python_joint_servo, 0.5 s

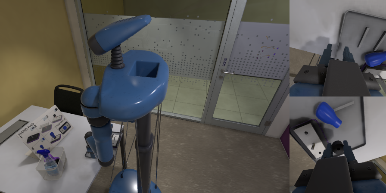R joints 4 -31 115 -1 -72 -86, 278 -233 93, 20 -3 -98, 97 -14 20, 33. L joints -45 -4 87 0 -84 45, 310 -14 55, 0 0 -100, 1 -100 0, 36. Torso joints 801. Base. Camera -252 834 1281, 13 -82 -56, -99 -16 0
right.servo_j([0.071, -0.545, 1.999, -0.015, -1.256, -1.498])
right.gripper.move(0.033)
left.servo_j([-0.783, -0.062, 1.518, 0.000, -1.460, 0.789])
left.gripper.move(0.036)
torso.move(0.801)
base.move(0.000, 0.000, 0.000)

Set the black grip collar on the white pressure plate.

right.gripper.move(0.027)
left.servo_j([-0.787, -0.032, 1.373, 0.000, -1.344, 0.793])
